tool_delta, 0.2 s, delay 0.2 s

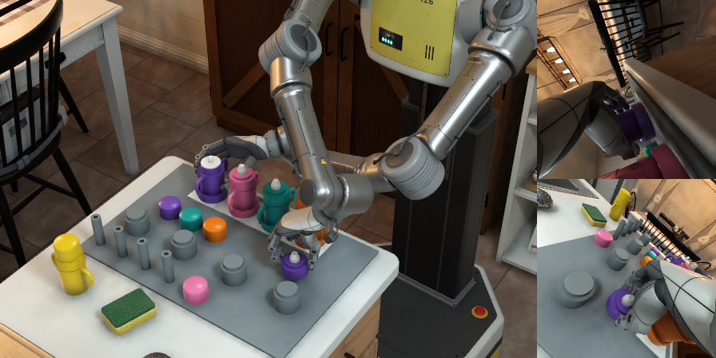R 16 1320 1352, 0 100 -1, -91 0 41, 49, tips 13 19 134, 26 84 135, 6 83 135, -11 44 66. L -167 1313 1622, -68 33 -66, 70 0 -72, 69, tips 12 -8 134, 24 -93 135, 7 -93 135, -11 -94 131. Base. Camera 1366, -2 63 78, 100 3 0

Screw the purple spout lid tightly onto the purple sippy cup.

R492515421500499489486t501524495i498485498m501487497r500501495 L500500500t500501500i500500500m500500500r500500500 B500500500
